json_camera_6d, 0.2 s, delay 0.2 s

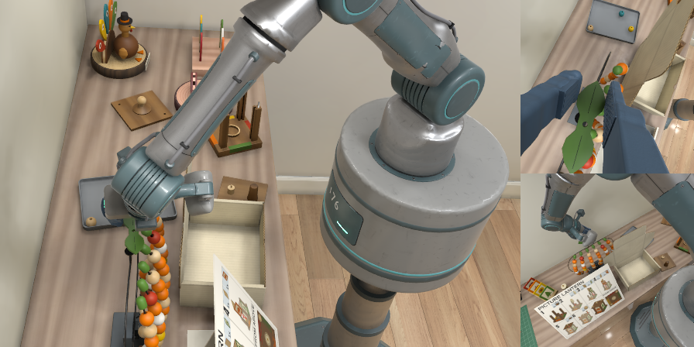R -205 69 1120, -21 23 95, 97 -7 23, 31. Base. Camera 1218, 10 -71 -70
{"arm": {"position": [-0.205, 0.069, 1.120], "rotation": [-0.116, -0.971, 0.210, 0.970, -0.065, 0.233], "gripper": 0.031}, "base": [0.000, 0.000, 0.000]}

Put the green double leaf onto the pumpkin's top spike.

{"arm": {"position": [-0.212, 0.082, 1.128], "rotation": [-0.123, -0.969, 0.215, 0.969, -0.071, 0.235], "gripper": 0.023}, "base": [0.000, 0.000, 0.000]}
